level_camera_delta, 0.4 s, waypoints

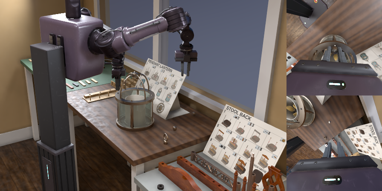R 220 623 1812, 0 100 0, 100 0 1, 18. L -146 767 1986, -1 100 0, 15 0 99, 22. Base. Camera 990, 0 38 92, 100 0 0

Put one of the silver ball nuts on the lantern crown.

R499500501 L499500502500500500478 B500500500
